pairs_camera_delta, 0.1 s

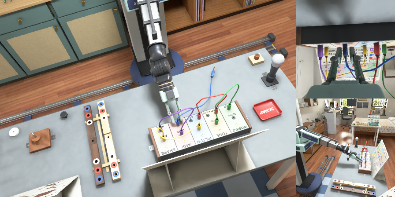R 123 86 1159, 30 95 4, 95 -31 3, 22. Base. Camera 1903, -14 -54 -83

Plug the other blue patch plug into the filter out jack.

position x=-4 y=-37 z=+7 rotation rx=+6.4 ry=+4.0 rz=-6.1 | base forward=+0 left=+0 turn_left=+0.0
